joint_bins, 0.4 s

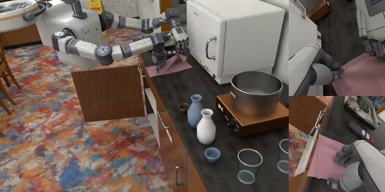R joints 79 -3 -69 47 101 -87 -74, 458 98 835, 4 -2 -100, -52 85 -3, 39, tips 15 20 124, 21 74 126, 4 74 125, -13 74 121, -27 75 109. L joints 57 49 -32 89 74 -82 -11, 523 231 887, 0 -3 -100, -81 58 -2, 0, tips 14 -44 125, 22 -53 126, 3 -46 125, -13 -47 121, -27 -49 109. Torso joints 449. Camera 1138 -977 1494, -50 67 -55, 84 54 -10

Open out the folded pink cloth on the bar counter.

130 116 112 101 139 136 108 103 128 128 128 128 128 128 128 128 128 128 128 128 128 128 128 128 128 128 127 128 128 127 0 128 128 128 128 128 128 128 128 128 128 128 128 128 128 128 128
